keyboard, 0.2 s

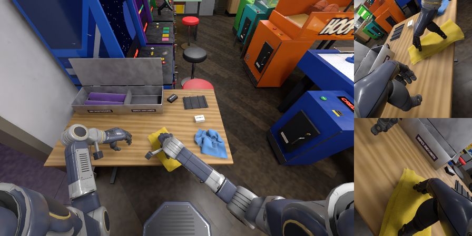R -70 695 332, 0 100 1, -40 -1 92, 96, tips 15 -12 123, 21 105 125, 4 106 126, -13 107 121, -28 103 103. L -270 628 311, 0 100 0, -76 0 -65, 37, tips 15 -21 124, 21 -73 126, 4 -73 125, -13 -73 121, -28 -75 109. Base. Head 0 52. Camera 710, 0 79 61, 100 0 0

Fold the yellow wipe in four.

R> d1 e5 L> x1
